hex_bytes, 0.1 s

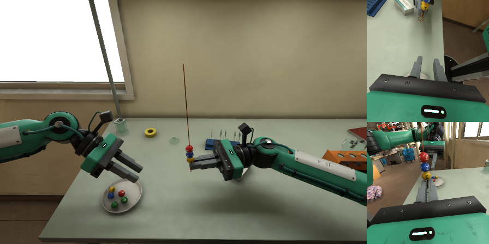R 29 371 329, -98 4 -17, -17 -4 98, 4. L -129 380 305, 78 61 -15, -8 -14 -99, 27. Base. Head 1 35. Camera 499, 0 57 82, 100 0 0

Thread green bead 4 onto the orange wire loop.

800800800800800800FFF7808257E184F71E81DC0E800800800800800
